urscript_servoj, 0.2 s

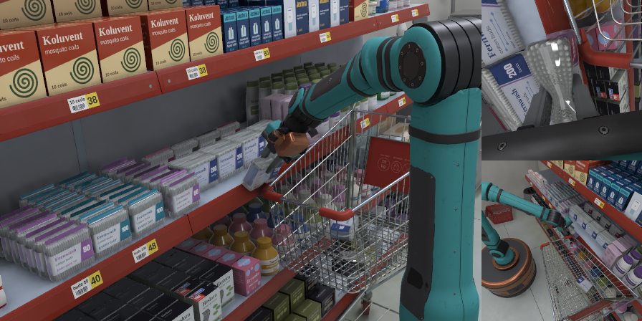R joints -9 -4 118 -144 -38 34, 679 182 877, 45 44 -78, -59 -50 -63, 25. Camera -689 404 1379, 94 -10 -33, -13 -99 -7
servoj([-0.1612, -0.0696, 2.0627, -2.5111, -0.6619, 0.6019])
rq_move(197)

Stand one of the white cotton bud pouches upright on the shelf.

servoj([-0.1615, -0.0655, 2.0435, -2.5352, -0.6883, 0.6217])
rq_move(199)
